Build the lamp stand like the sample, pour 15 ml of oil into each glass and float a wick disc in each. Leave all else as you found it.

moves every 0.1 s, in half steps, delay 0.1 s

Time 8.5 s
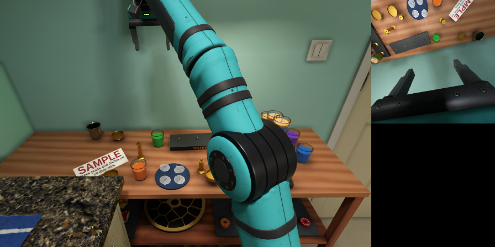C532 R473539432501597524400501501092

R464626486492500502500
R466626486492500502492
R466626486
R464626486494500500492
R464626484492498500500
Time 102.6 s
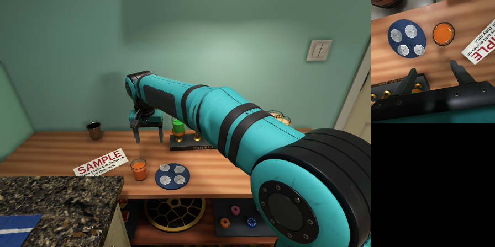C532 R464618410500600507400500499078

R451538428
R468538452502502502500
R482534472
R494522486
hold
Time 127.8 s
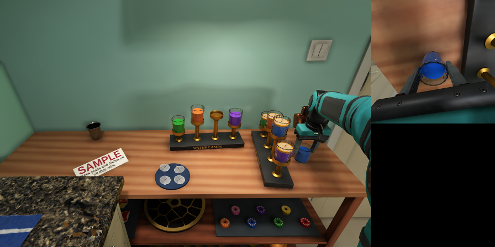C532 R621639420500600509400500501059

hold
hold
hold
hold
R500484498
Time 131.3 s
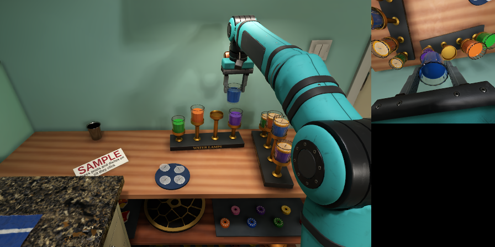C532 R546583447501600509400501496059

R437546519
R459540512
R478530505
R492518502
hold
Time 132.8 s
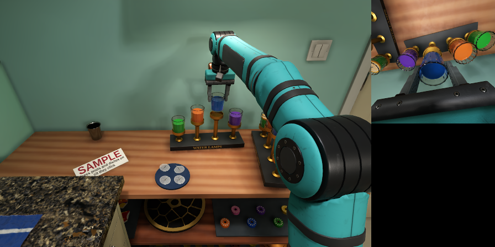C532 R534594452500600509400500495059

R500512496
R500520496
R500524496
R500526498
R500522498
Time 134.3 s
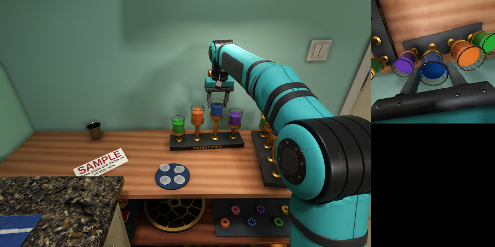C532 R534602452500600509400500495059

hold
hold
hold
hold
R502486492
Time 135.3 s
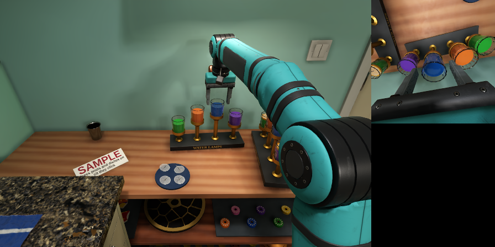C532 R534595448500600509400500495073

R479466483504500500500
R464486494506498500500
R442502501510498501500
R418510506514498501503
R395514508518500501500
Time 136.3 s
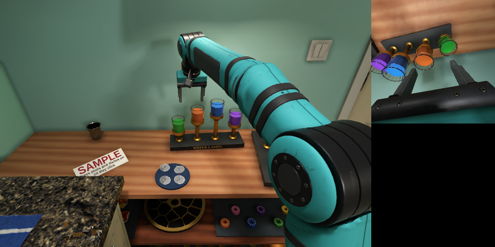C532 R503592448499596527400500494077

R367516511524498502500
R367516511524498504500
R369518511524500504500
R369518509524500504503
R369522511522498504500
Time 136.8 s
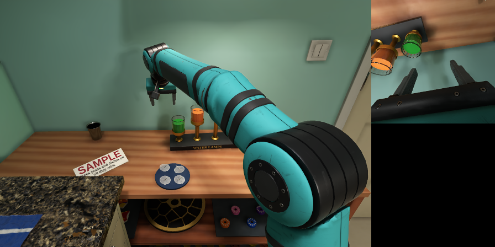C532 R474596450497590543400501493077

R369524511522498504500
R371524511524498504500
R373528510524498502500
R373530508524498502500
R373534508522498502503
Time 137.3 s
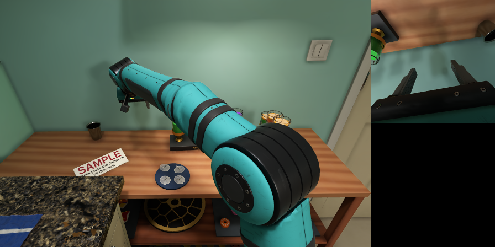C532 R445602453496582557400501492080

R373536508522498504500
R375538510522498504503
R377540510522498504500
R377544510522498504500
R377546509522498502500
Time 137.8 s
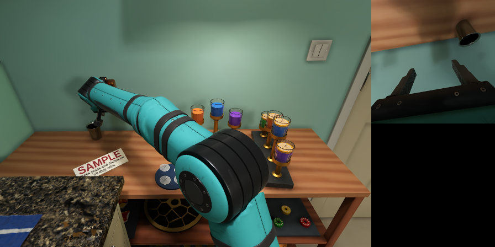C532 R418611456494572570400501491085

R381546511522498502500
R392548512520498502500
R410546514518498504500
R436540514
R461532512508500503500
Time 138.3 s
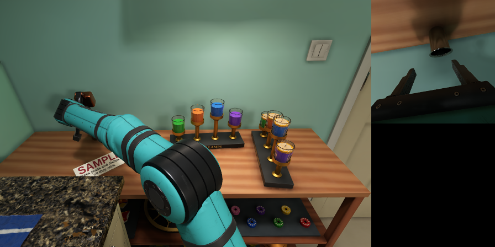C532 R393622458493560579400501490085

R481518508
hold
hold
hold
R504508502
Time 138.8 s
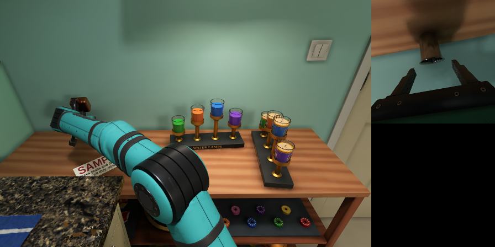C532 R388626460492558581400500490085

R503520508
R502536518
R500546524
R499552528
R499552526
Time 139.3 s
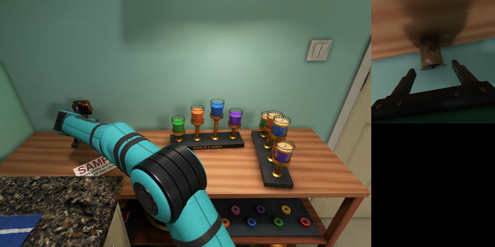C532 R388632463492558581400500490085

R500544522
R500532516
R503516510
hold
hold
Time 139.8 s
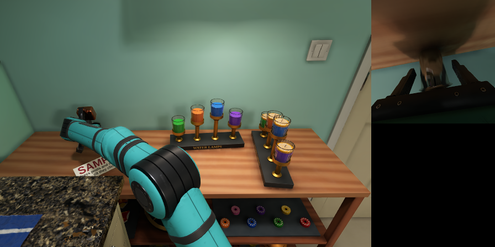C532 R387641468492558581400500490085

R502496498502498500467
hold
hold
R502496498500500500500
hold
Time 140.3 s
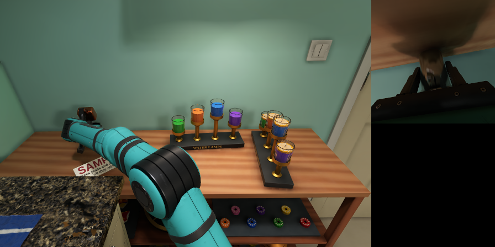C532 R387642468491557582401500490057

hold
R500484498
R502470498
R506452497
R513438493500500500500
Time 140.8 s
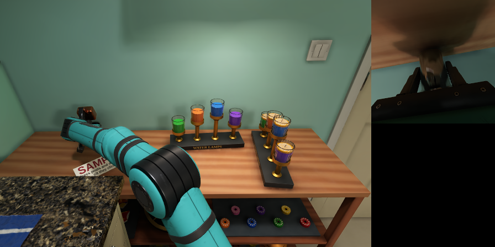C532 R387640468492557582401500490057

R529430489498500500500
R546424485496502500500
R567422479494502499500
R581426474492500499500
R591428469492500499500
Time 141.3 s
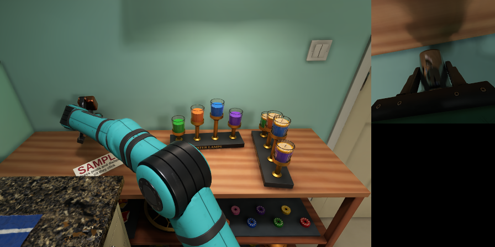C532 R394627466492559580400500490057

R598432467492500499500
R600434466490502499500
R602436466490502499500
R602436466490502499500
R602436468490502499500
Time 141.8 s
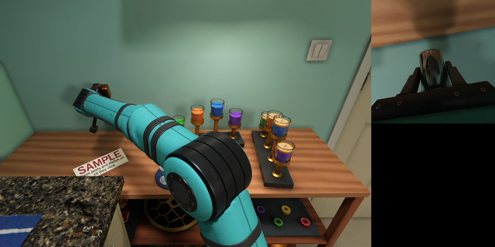C532 R414613460493564576400500490057

R601438467490500499500
R603438467492500499500
R607442468492500499500
R607446468490502499500
R611452470490502499500
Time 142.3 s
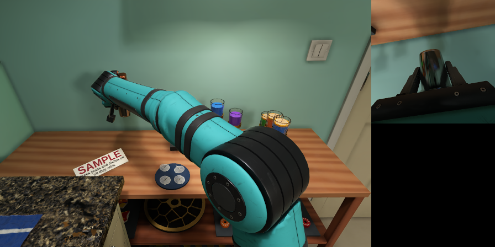C532 R436600453493569572400500491057

R611458470490502499500
R615462472490502499500
R615466472488502499500
R617472472488502499500
R619476474490500499500
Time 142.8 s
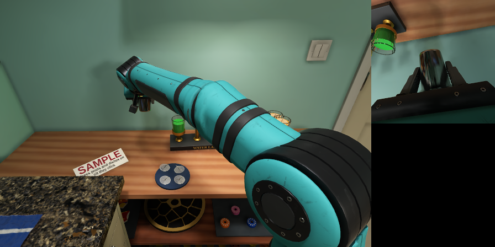C532 R460592447494575566400500492057

R620480473490500499500
R620486475490502497500
R620490476488502497500
R620494477488502499500
R622496477488502499500
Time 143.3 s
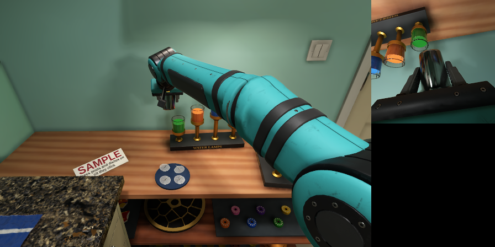C532 R485589442496580560400500492057

R622496477490502499500
R622498477490502497500
R620498478490500499500
R620500478488500499500
R622500480488502499500
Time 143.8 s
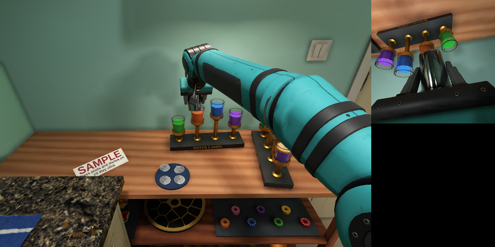C532 R511589437496584554400500493057

R622500480488502497500
R621502484490502497500
R613506489490500499500
R605508495490502499500
R590512500492502499500
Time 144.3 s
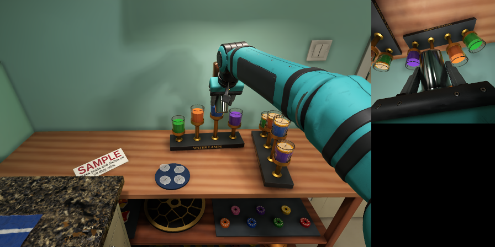C532 R537590434497588546400500494057

R574514507494502498500
R555520515494500498500
R541524522
R530532532
R524534533498500500500
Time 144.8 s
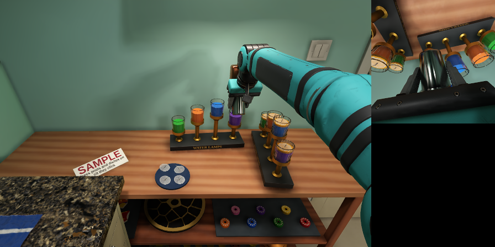C532 R551593436498591542400500494057

R516532529
R509526523
R503512512
R502502504
hold
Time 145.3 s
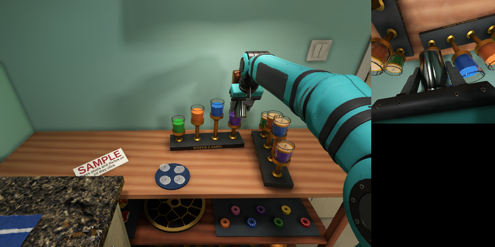C532 R556601443498591541400500494057

hold
R500498498
hold
hold
hold
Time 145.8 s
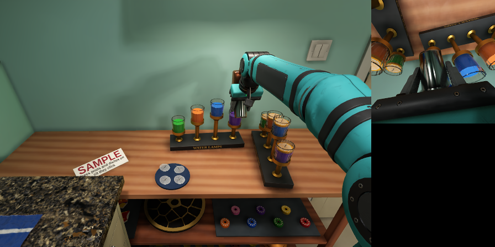C532 R556601443498591541400500494057

hold
hold
hold
hold
hold
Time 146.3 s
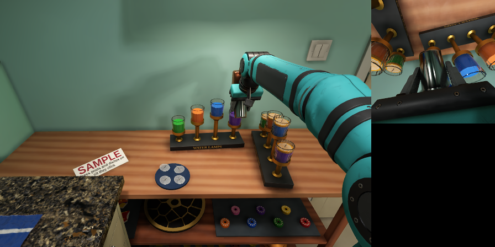C532 R556601443498591541400500494057

R500502496488500499500
R500506494476500499500
R500510494468500498500
R500506494466500498500
R500502492466500498500
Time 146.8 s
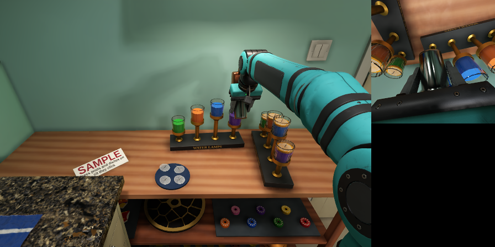C532 R556602442498595531400500494057

R500500494466500498500
R500498494464500498500
R500496496466500498500
R498496496476500499500
hold
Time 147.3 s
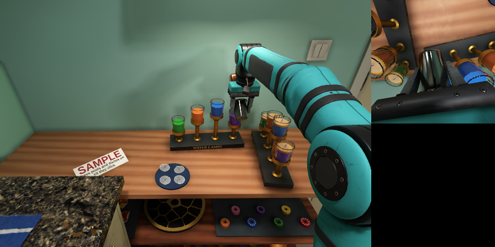C532 R556603442500600506400500494057

hold
R500496498
hold
hold
hold
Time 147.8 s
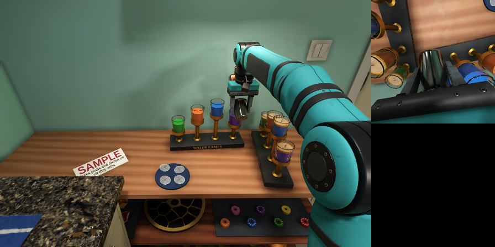C532 R556603441500600500400500494057

hold
hold
hold
hold
hold
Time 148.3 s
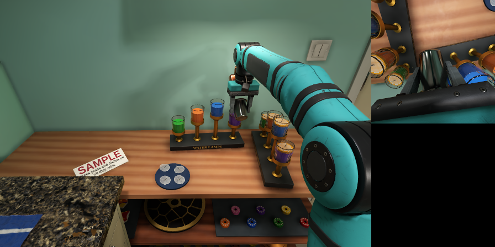C532 R556603442500600500400500494057

hold
hold
hold
hold
hold
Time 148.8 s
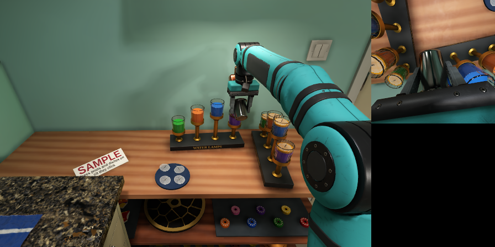C532 R556603442500600500400500494057

R500496498502500500500
R500496498512500501500
R500496498522500501500
R500494498528500502500
R500494498526500502500
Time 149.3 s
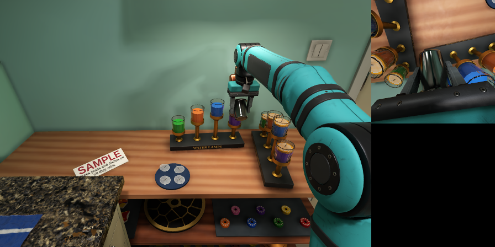C532 R556603442500600506400500494057

hold
R500496500508500500500
hold
hold
hold
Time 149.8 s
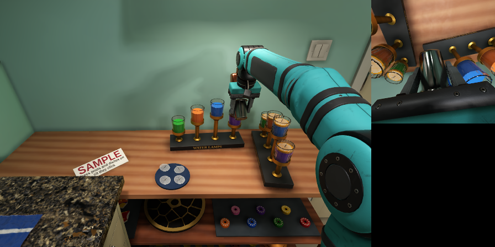C532 R556603442499599517400500494057

hold
hold
R498498498
hold
hold
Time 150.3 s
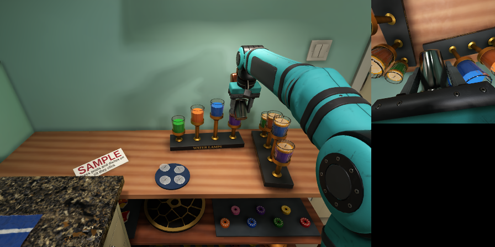C532 R556603442499599517400500494057

hold
hold
hold
hold
hold
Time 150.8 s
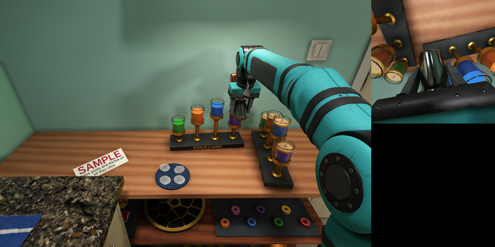C532 R556603442499599517400500494057

hold
R500498496490500499500
R500498494478500499500
R500498496468500498500
R500498498466500498500
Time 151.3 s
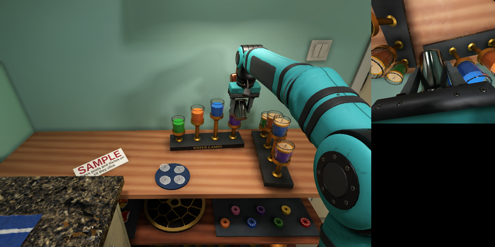C532 R556603441499599512400500494057

R498496498476502499500
hold
hold
hold
hold
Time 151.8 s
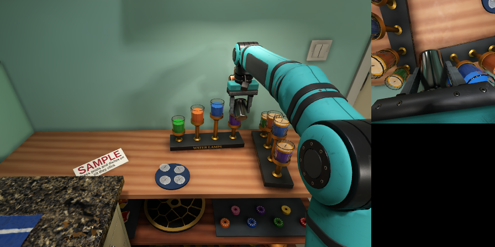C532 R556603441500600497400500495057

hold
hold
hold
hold
hold
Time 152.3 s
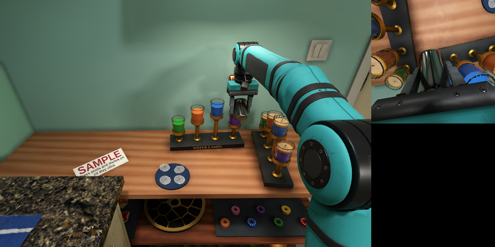C532 R556603441500600497400500495057

hold
hold
hold
hold
hold
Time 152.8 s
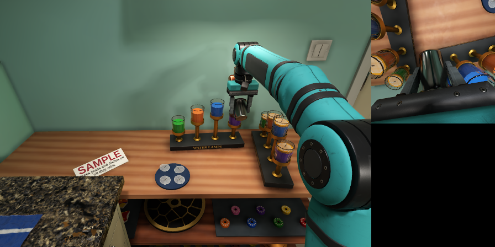C532 R556603441500600497400500495057

hold
hold
R500496498502500500500
R500498498512498501500
R500498498522498501500
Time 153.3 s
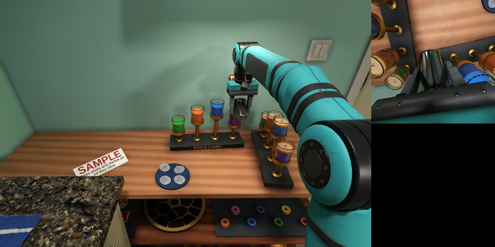C532 R556603441500600497400500495057

R500496498528500501500
R500494498526500501500
R500496500518500501500
hold
hold
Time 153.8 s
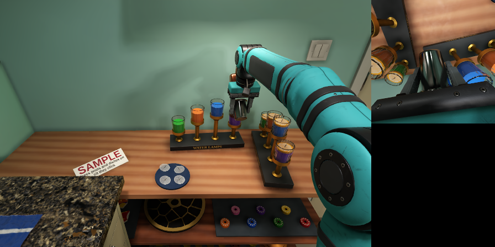C532 R556603442500599513400500494057

hold
R500496496
hold
hold
hold
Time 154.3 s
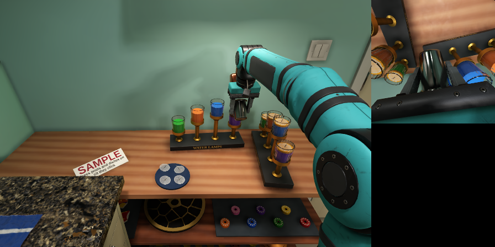C532 R556603442499599514400500494057

hold
hold
hold
hold
R498488494
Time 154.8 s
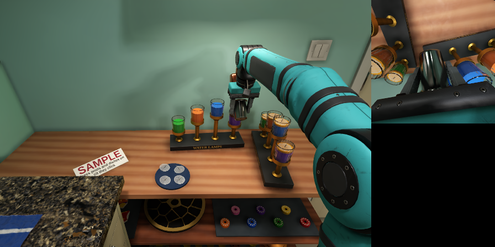C532 R556603442499599514400500494057

R494480492
R487472487
R479468489
R467466488498500500500
R455464489
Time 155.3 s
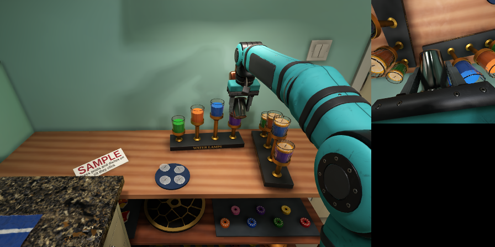C532 R554600440500599514400500494057

R444462491
R440458491498500500500
R442460491
R448464491
R456472494
